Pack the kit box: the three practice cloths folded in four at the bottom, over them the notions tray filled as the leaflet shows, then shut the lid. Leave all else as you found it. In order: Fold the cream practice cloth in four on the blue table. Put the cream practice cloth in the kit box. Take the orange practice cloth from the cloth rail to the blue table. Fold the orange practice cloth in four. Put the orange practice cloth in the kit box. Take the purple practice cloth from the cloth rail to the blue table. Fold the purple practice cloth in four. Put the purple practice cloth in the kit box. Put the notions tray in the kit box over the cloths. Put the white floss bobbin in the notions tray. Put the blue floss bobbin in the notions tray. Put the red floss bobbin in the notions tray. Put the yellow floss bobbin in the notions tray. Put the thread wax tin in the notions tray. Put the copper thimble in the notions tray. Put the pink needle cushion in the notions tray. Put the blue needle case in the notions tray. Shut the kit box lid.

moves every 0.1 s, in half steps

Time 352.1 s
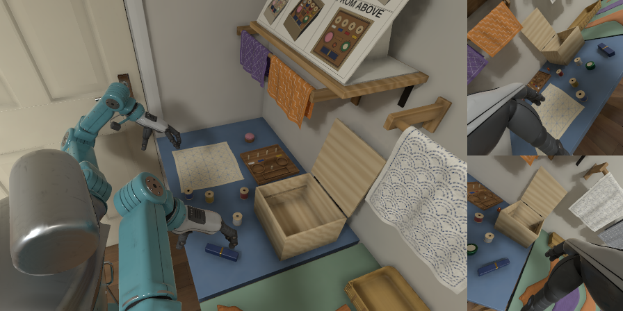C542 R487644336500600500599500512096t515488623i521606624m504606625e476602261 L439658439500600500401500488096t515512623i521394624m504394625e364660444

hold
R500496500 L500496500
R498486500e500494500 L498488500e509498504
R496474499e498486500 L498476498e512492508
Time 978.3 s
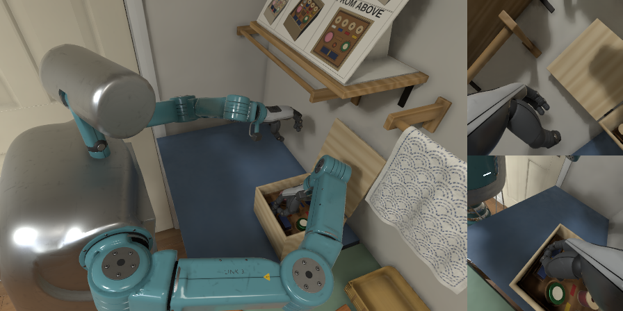C542 R544670369493591459458534584000t533578594i529610621m505540564e532624305 L548634430542589519419546465045t515484624i522423625m504423625e459632460

R507468503
R504450501506500499500
R499440494510502498500
R490440484517506494500
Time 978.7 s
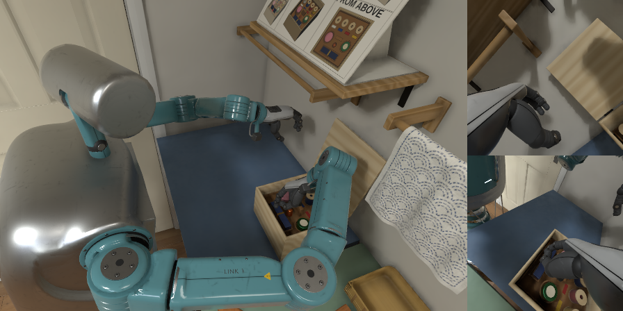C542 R545661369494593463459532586000t533578594i529610621m505540564e533620304 L548634430542589519419546465045t515484624i522423625m504423625e459632460

R482450475521508493500
R473464459522510495500e493494411
R466478448520512496500
R463488440518514496500
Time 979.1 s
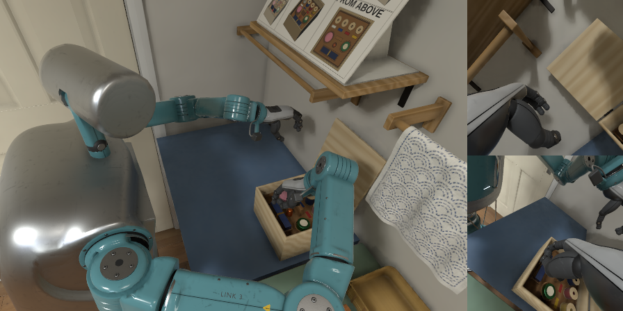C542 R540653362497597478467520592000t533578594i529610621m505540564e531619286 L548634430542589519419546465045t515484624i522423625m504423625e459632460

R462494439516514497500
R466496438516514497500
R466498438514514499500
R468500437512516499500
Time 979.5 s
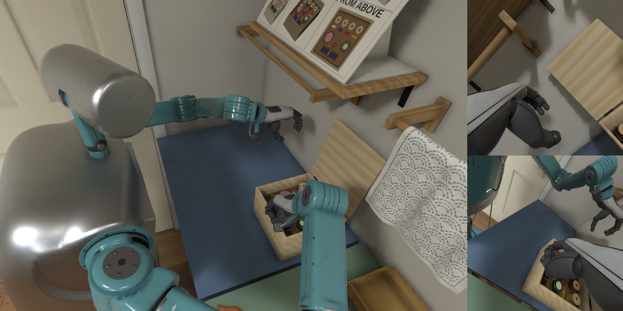C542 R532652350498599489477510597000t533578594i529610621m505540564e524620266 L548634430542589519419546465045t515484624i522423625m504423625e459632460

R470502437512518497500
R472502436510520498500
R473504438510518498500
R479506449508514498500
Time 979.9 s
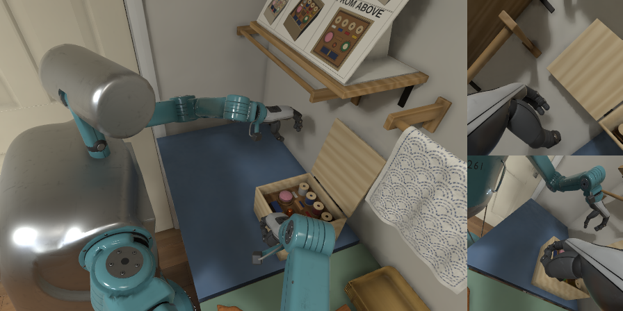C542 R526652337499600497491502600000t533578594i529610621m505540564e510618248 L548634430542589519419546465045t515484624i522423625m504423625e459632460

R486506464506510499500
R494502483
R499500494
hold
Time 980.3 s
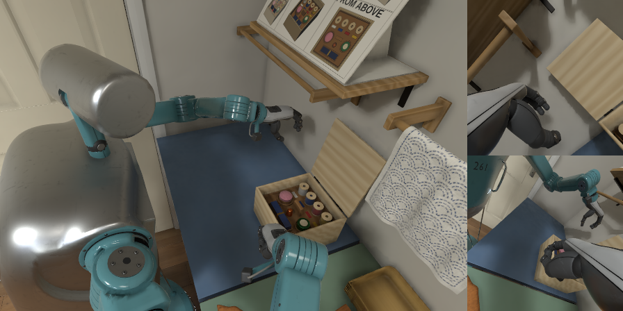C542 R524653332500600500495500600000t533578594i529610621m505540564e504616242 L548634430542589519419546465045t515484624i522423625m504423625e459632460

hold
L501498487502500498500t500499500
L505496474501500496500
L510494461503502493500t500495500i499503500m500502500
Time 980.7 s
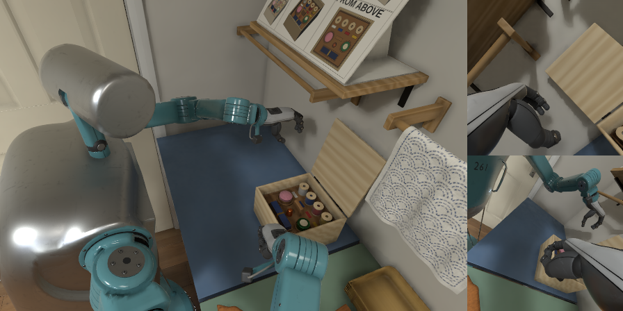C542 R524653332500600500495500600000t533578594i529610621m505540564e504616242 L549634426544588519419548465044t515483624i522424625m504423625e460632458

L513492456503502493500t500498500i500502500
L517490453504500491500t500497500i500502500
L519488453504500491500t499500500
L521486453504502491500t499500500m500501500
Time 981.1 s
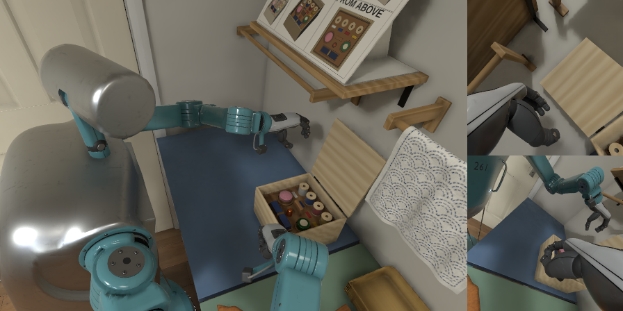C542 R524653332500600500495500600000t533578594i529610621m505540564e504616242 L552631417549584521422554467040t515480624i521426625m504425625e465632452

L523484454504502491500t500501500
L524482458504502491500e524486468
L526480460502502491500e522482471
L527478464502500491500
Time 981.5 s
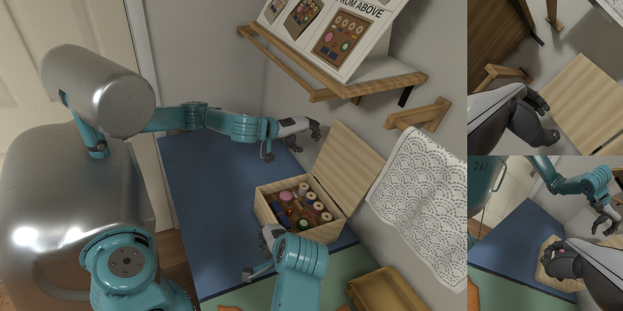C542 R524653332500600500495500600000t533578594i529610621m505540564e504616242 L558627408555580523426559469040t515481624i521426625m504426625e470629445

L529476465503500493500
L533474471503500493500
L536472478503500493500
L539472492503500493500
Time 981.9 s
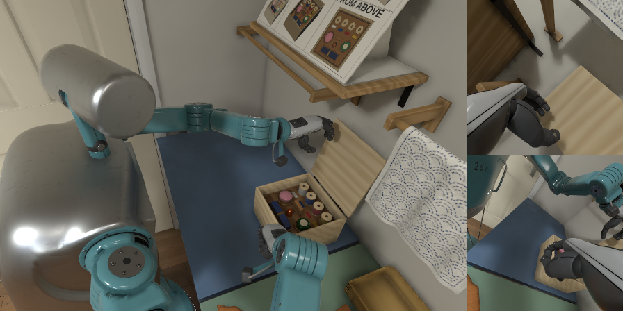C542 R524653332500600500495500600000t533578594i529610621m505540564e504616242 L565622402558578524428563470040t515481624i521426625m504426625e475626438

L541470501
L542472507e509462486
L543476511e508452490
L546486515e504458491
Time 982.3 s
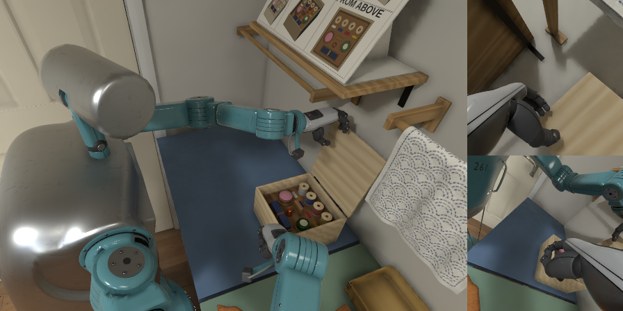C542 R524653332500600500495500600000t533578594i529610621m505540564e504616242 L574616404559577525429564471040t515481624i521426625m504426625e477618434

L547494517e505464487
L538498514e503472487
L524500509e502482491
L513500505
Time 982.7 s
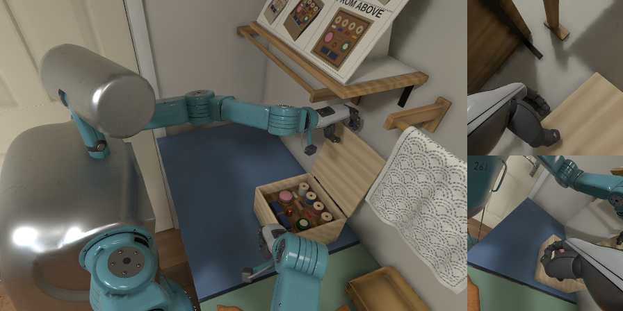C542 R524653332500600500495500600000t533578594i529610621m505540564e504616242 L581616407559577525429564471040t515481624i521426625m504426625e478612431

hold
hold
hold
hold
L502502502
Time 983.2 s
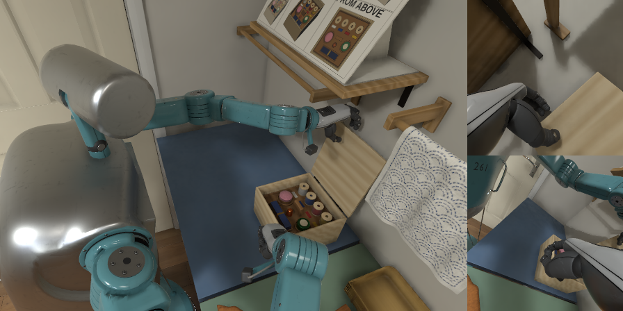C542 R524653332500600500495500600000t533578594i529610621m505540564e504616242 L582616407559577525429564471040t515481624i521426625m504426625e478612431

L507502503
L509504504e500490498
L509506504e498488500
L507506505e500492500
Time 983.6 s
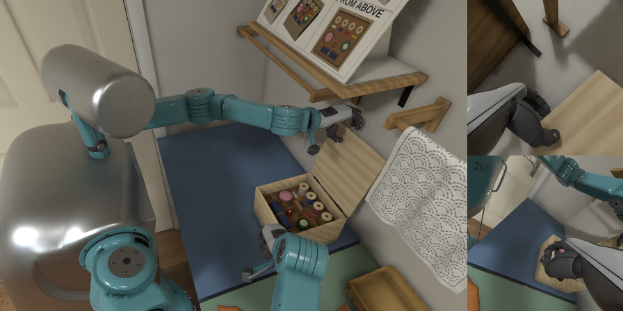C542 R524653332500600500495500600000t533578594i529610621m505540564e504616242 L583617408559577525429564471040t515481624i521426625m504426625e478611430

L505508503e500496500
L503510503e498498502
L501510504e499500504
L501512504e499500504
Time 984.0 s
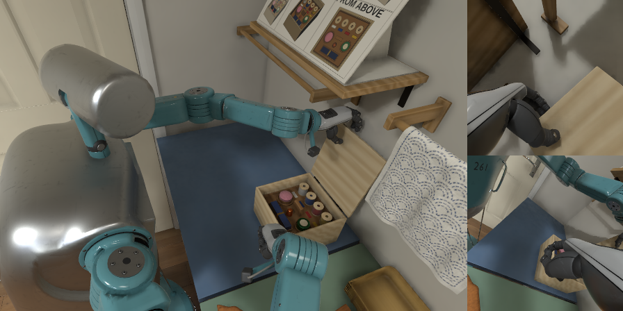C542 R524653332500600500495500600000t533578594i529610621m505540564e504616242 L584619408559577525429564471040t515481624i521426625m504426625e478610431

L501512504e499500504
L498510502e497498507
L497512503e497500507
L498512502e497498507
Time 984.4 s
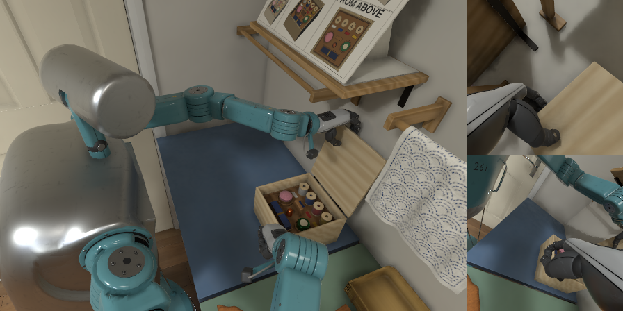C542 R524653332500600500495500600000t533578594i529610621m505540564e504616242 L584621409559577525429564471040t515481624i521426625m504426625e478610432

L498512502e497496507
L498508502e499498504
Le498498502
hold
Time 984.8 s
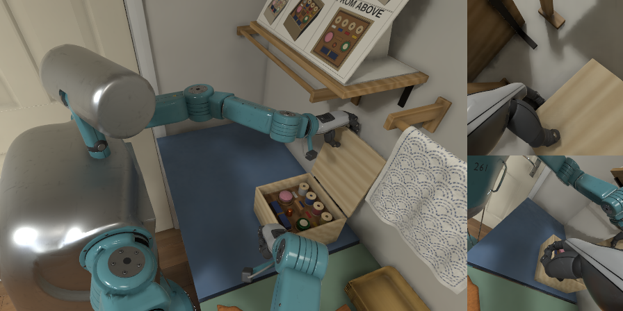C542 R524653332500600500495500600000t533578594i529610621m505540564e504616242 L583623409559577525429564471040t515481624i521426625m504426625e477609433

hold
Lm500501500
Lt500498500i500501500
L498498498t500494500i500503500m500502500
L495498497t500499500i499500500m500501500
L493496497t500496500i500502500m500502500
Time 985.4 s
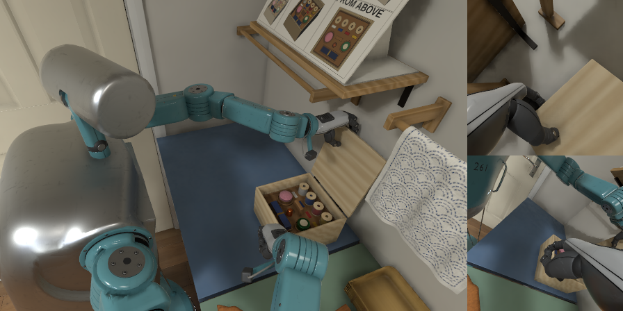C542 R524653332500600500495500600000t533578594i529610621m505540564e504616242 L583622409559577525429564471035t515478624i521428625m504428625e477609433

L491496498500502498500t500499500i500502500m500502500
L489496496t500497500i500502500m500501500
L485496495t500493498i500504499m500502499
L482494494i500505499m500503499
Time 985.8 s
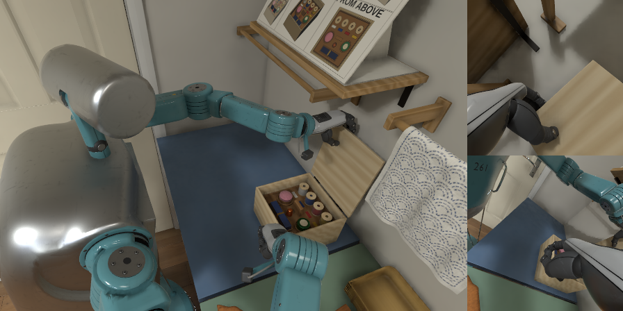C542 R524653332500600500495500600000t533578594i529610621m505540564e504616242 L581621408560576524429565471030t515474624i521430625m504430625e476609435

L482494494502500498500t501492498i500506499m500503499
L484496493502502498500t500498500i500502500m500501500
L484498493t500496500i500502500m500502500
L485498495t500499500
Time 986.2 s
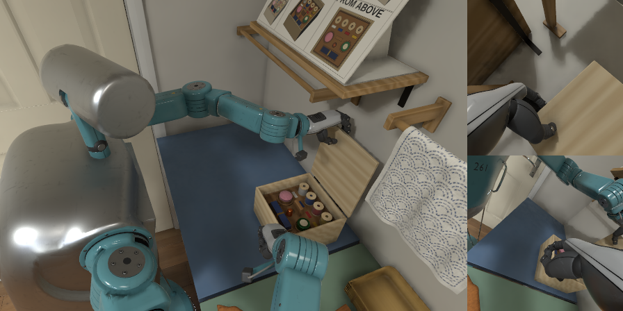C542 R524653332500600500495500600000t533578594i529610621m505540564e504616242 L577620407561575524430566473020t516468623i521434624m504432624e476609438

L487498495500500498500t500496500i500503500m500503500
L487498495502502498500t500499500i500502500
L486500493502502498500t500505502i500497501m500499501
L485500495t500501500i500499500m500499500
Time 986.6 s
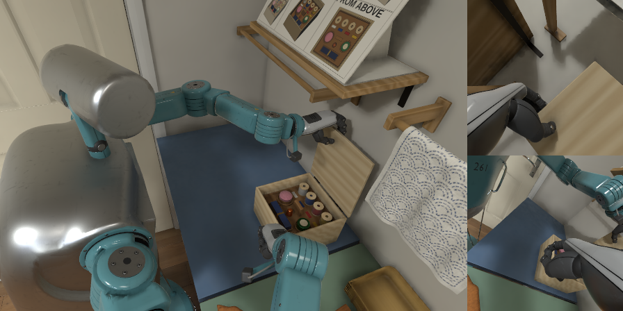C542 R524653332500600500495500600000t533578594i529610621m505540564e504616242 L574620406563574524431567474017t516467623i521436625m504434625e475610440

L485500495502502498500t500496499i500504499m500502500e494494511
L484500493t500502500i500499500m500499500
L482500494502502498500i500499501m500501501
L478500492501502496500i500497501m500499500
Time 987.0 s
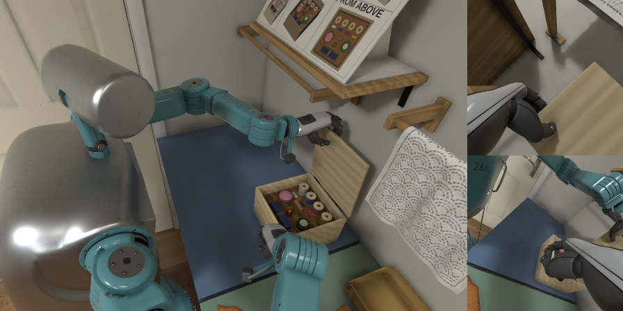C542 R524653332500600500495500600000t533578594i529610621m505540564e504616242 L571620404564573524432569475019t515469623i521435625m504434625e474609442

L476502493501504496500t500498500i500501500m500501500
L474504491501504496500t500501501m500501500
L473504489502504498500t500499500i500502500m500501500
L471504488502504498500t500495499i500504499m500502499
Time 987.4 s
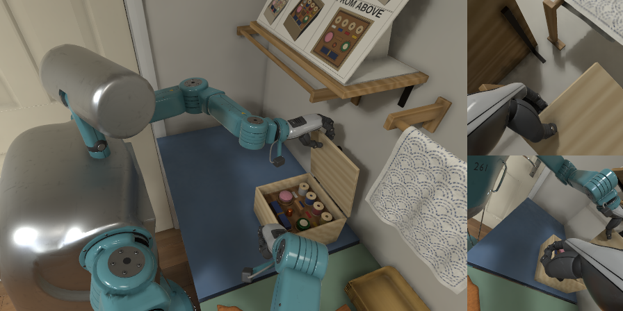C542 R524653332500600500495500600000t533578594i529610621m505540564e504616242 L565620403567571522433571478019t515470624i521436625m504435625e472611445

L469506488501506496500t500501500i500500501m500501500
L467508489501506496500i500499500m500499500e488504521
L465510489501508496500t500503501m500500501e488504521
L463512488501508496500e488506519
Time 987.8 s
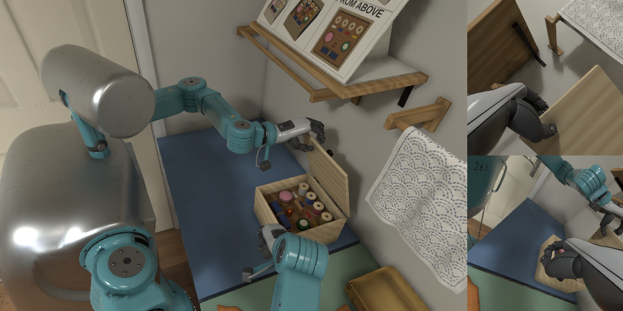C542 R524653332500600500495500600000t533578594i529610621m505540564e504616242 L558622400571568520435573481019t515470624i521436625m504435625e470612449

L463518488501508496500e488512519
L465518487501508496500e489512517
L465520487501508496500
L465520487501508496500t500499500
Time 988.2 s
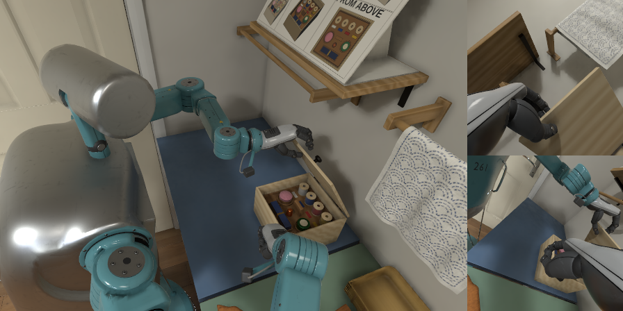C542 R524653332500600500495500600000t533578594i529610621m505540564e504616242 L551625397574565516436576486020t515471625i521436625m504436626e468614453

L465520489501508496500
L467524489501508496500
L469526488501508496500
L469528488501510496500e488514513
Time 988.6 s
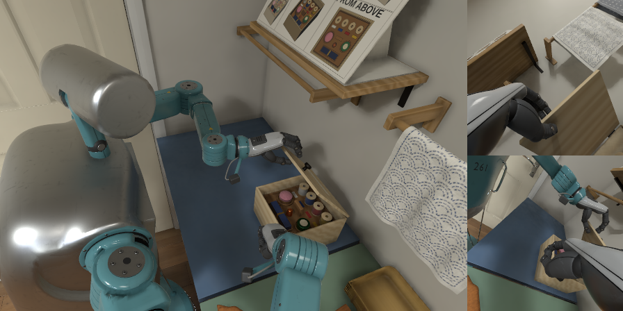C542 R524653332500600500495500600000t533578594i529610621m505540564e504616242 L543630395577563512438578490019t515471625i521436625m504436626e465619456

L471528490501510494500
L472530492501508494500
L474532491501508496500
L478532492499508496500t499499499m500499499
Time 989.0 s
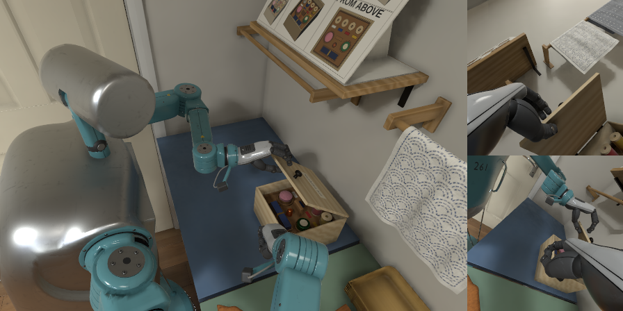C542 R524653332500600500495500600000t533578594i529610621m505540564e504616242 L538636392580559507441581495020t515471625i521436625m504436626e463623458

L478532492499508496500
L478532492501508496500m500499500e491516506
L482532494501506496500
L485530495499506496500
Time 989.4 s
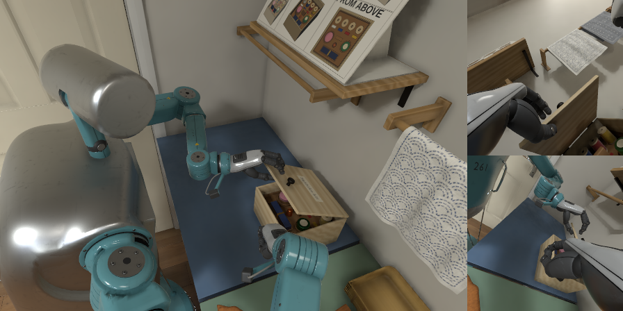C542 R524653332500600500495500600000t533578594i529610621m505540564e504616242 L533643391582557503443582498020t515471624i521436625m504435625e461627460

L485528497499508496500
L487524497501508496500t501500500i500499500
L491520498
L493516497500504498500
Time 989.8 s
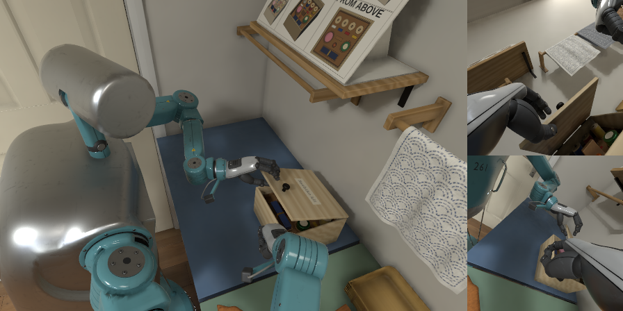C542 R524653332500600500495500600000t533578594i529610621m505540564e504616242 L531648390584554499446584501021t515471624i521435625m504435625e458631461

L496510499
hold
Lt500499500
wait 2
L500502498
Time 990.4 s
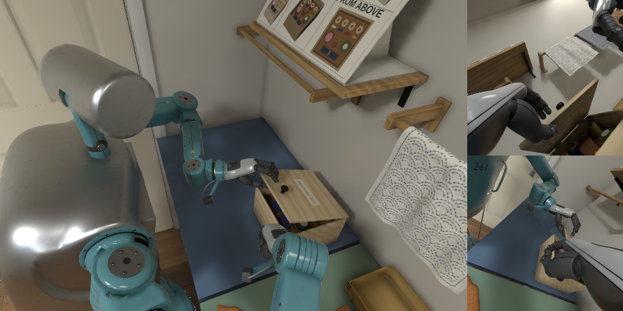C542 R524653332500600500495500600000t533578594i529610621m505540564e504616242 L530649390584554498446584501021t515472624i521435625m504435625e458632461

L498506498500502500500t500499500
L496510499e498498502
L494510499500504498500
L493510497
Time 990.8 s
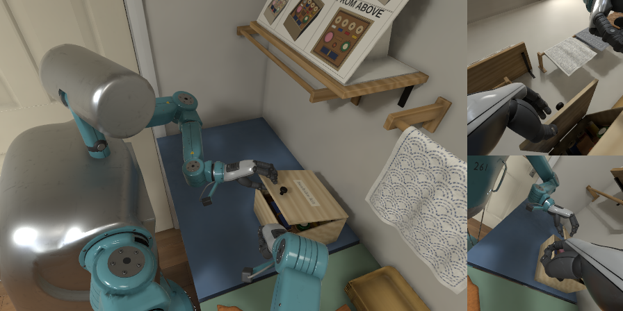C542 R524653332500600500495500600000t533578594i529610621m505540564e504616242 L529651389584553496447585502022t515472624i521435625m504435625e457633462

L496512499502502498500
L496510499
L496510499500502498500t499498500
L496510499
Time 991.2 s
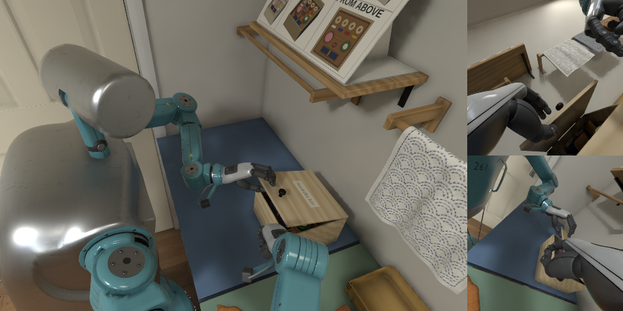C542 R524653332500600500495500600000t533578594i529610621m505540564e504616242 L528653389585552495448585503021t515472624i521435625m504435625e456635462

L496512499500502498500
L498512498t500499500
L498512500500504500500
L496510501
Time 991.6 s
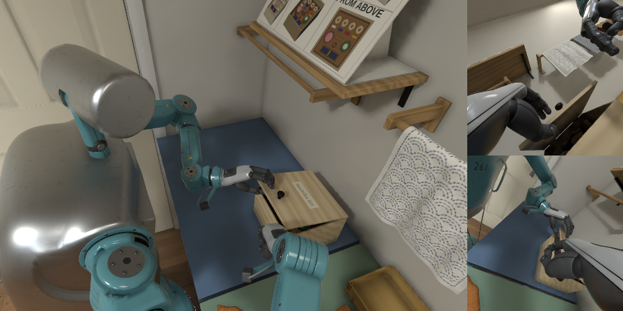C542 R524653332500600500495500600000t533578594i529610621m505540564e504616242 L528656389585552494449586504021t515471625i521435625m504435625e455636462

L496510501500502498500
L495510497
L498512498500502498500
L498512498e500500500
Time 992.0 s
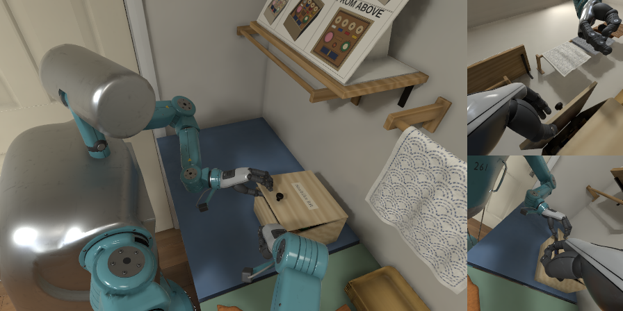C542 R524653332500600500495500600000t533578594i529610621m505540564e504616242 L527658388586551493450586504021t515471625i521435625m504435625e454638462

L496512499500502498500
L496510499502504498500t501500499i500499500m500499500
L496512499
L498512500500502500500
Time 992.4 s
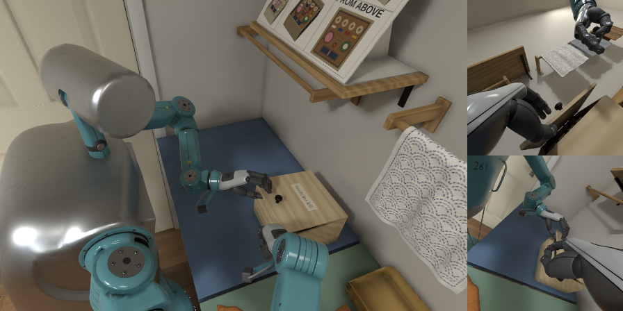C542 R524653332500600500495500600000t533578594i529610621m505540564e504616242 L526660388586550491451587506022t515472624i521434625m504434625e454638462

L498512498
L498512500500502498500
L498512498
L498512498500502500500t500500501
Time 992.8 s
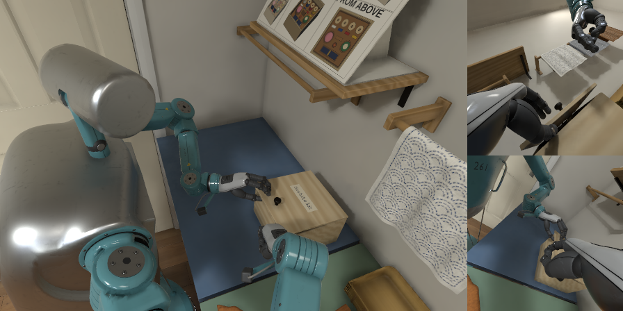C542 R524653332500600500495500600000t533578594i529610621m505540564e504616242 L526663388587549490452587506023t516472624i521434625m504434625e453640462

L498510498500502500500
L500510500
L500508502
L500508500500502500500t500498499
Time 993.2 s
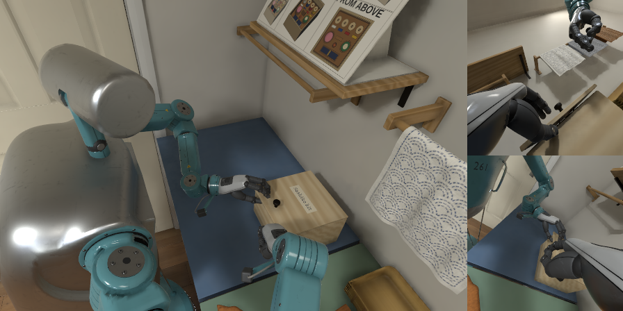C542 R524653332500600500495500600000t533578594i529610621m505540564e504616242 L526665388587549489452587506024t515473625i521434625m504434625e453641462

L498508500
L498508500
L500506500
L500506500
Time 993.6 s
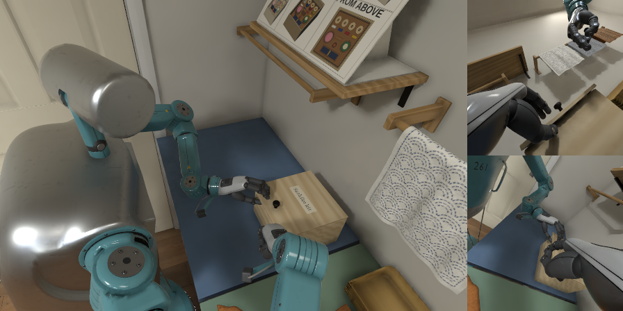C542 R524653332500600500495500600000t533578594i529610621m505540564e504616242 L525667388587549488452587507023t515472624i521434625m504434625e452642462

hold
L500504500t499500500e505498497
L500504500t500501500
hold
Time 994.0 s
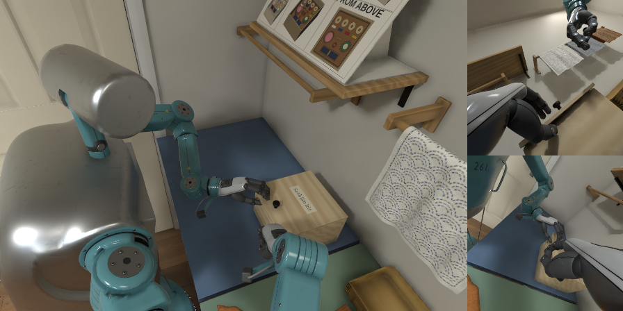C542 R524653332500600500495500600000t533578594i529610621m505540564e504616242 L525667388587549488452587507023t515472624i521434625m504434625e453642462

hold
L487500499t500502500i500498500m500498500
L473500500t500503500i500496500m500496500
L461502508t500508500i500491500m500491500
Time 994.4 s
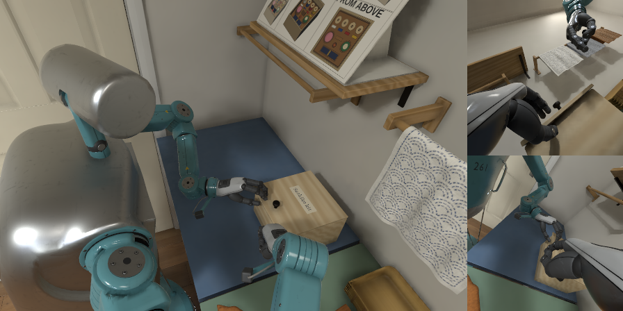C542 R524653332500600500495500600000t533578594i529610621m505540564e504616242 L523667388587549488452587507027t515474624i521432625m504432625e451643463

L455502520500498500500t500503500i500497500m500497500e474500520
L458502532499496504500t500506500i500494500m500494500e471494527
L468502540500492510500t500503500i500498500m500498500e469488529
L475504546501490512500t500508500i500493500m500493500e467484529
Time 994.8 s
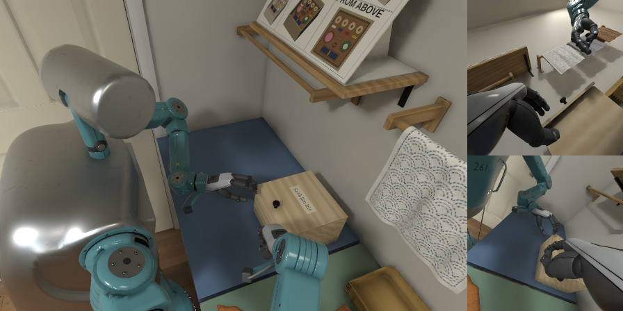C542 R524653332500600500495500600000t533578594i529610621m505540564e504616242 L514668394585552491448586505040t515481624i521425625m504425625e445642468

L480502549501490512500t500502500i500498500m500498500
L485504552501490512500t500506500i500494500m500494500
L492504551501488514500t500502500i500498500m500498500
L500502549499484515500t500507500i500493500m500493500e483478518
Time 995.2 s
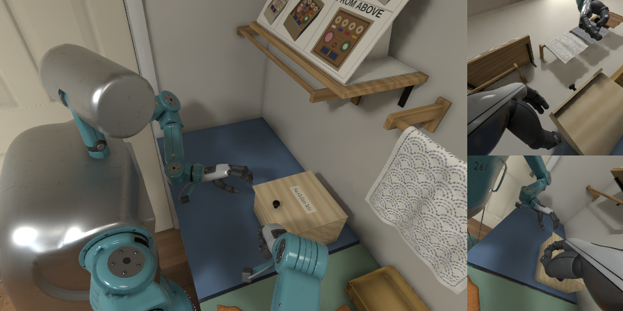C542 R524653332500600500495500600000t533578594i529610621m505540564e504616242 L511669405580560497440580501051t515486624i521420625m504420625e438638474

L506500548499482515500t500502500i500498500m500499500
L512502547499482516500t500507500i500494500m500494500
L516502546497482517500t500502500i500499500m500498500
L518500545497482515500t500507500i500494500m500493500
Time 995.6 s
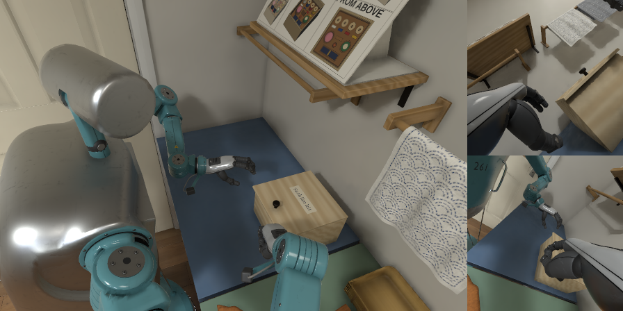C542 R524653332500600500495500600000t533578594i529610621m505540564e504616242 L513670415573568506432573492062t515492624i521415625m504415625e436634476

L520500545499482515500t500502500i500498500m500498500
L522500544499482516500t500507500i500493500m500494500e505476505
L521500542497482517500t500502500i500498500m500498500e507474505
L521500541497484515500t500507500i500493500m500493500e505476503
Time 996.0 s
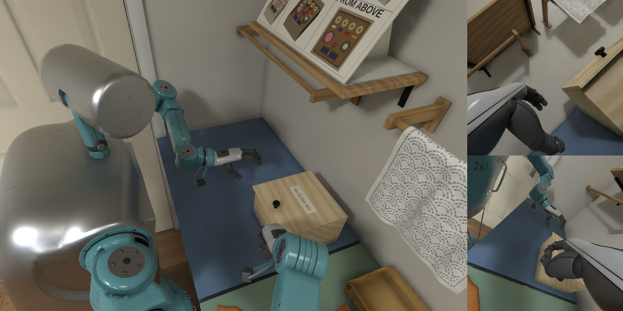C542 R524653332500600500495500600000t533578594i529610621m505540564e504616242 L517670425563576514426564482072t515497624i521409625m504409625e437630477

L521500541495484515500t500503500i500498500m500498500e505478503
L521500541496484517500t501507500i500493500m500493500
L523498540494484518500t501503500i500497500m500497500
L522498538493484516500t500507500i500493500m500493500
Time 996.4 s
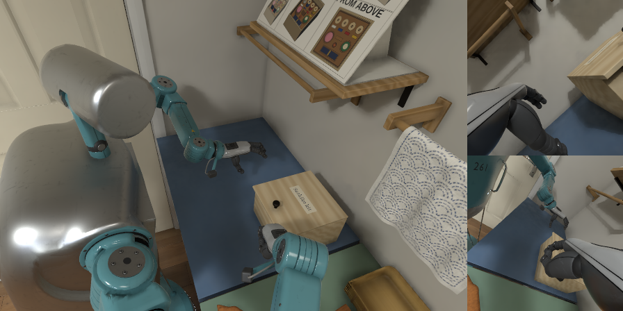C542 R524653332500600500495500600000t533578594i529610621m505540564e504616242 L521671433551584518421554471085t515504624i521403625m504403626e438625477

L522498536495484515500t500503500i500497500m500497500
L518500529497488513500t500506499i500494499m500493500
L514498519498492509500t500505499i500495499m500494500
L506500511
